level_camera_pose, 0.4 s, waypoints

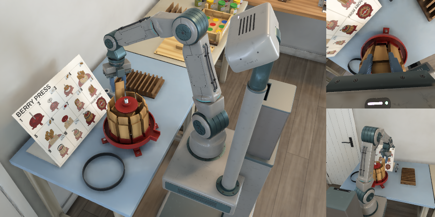R -199 938 999, -3 99 -15, 87 10 48, 39. Base. Camera 1146, 0 73 68, 100 0 0
R450735500497599485587510548039 B500500500

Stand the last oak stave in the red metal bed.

R450739500497599484587510548029
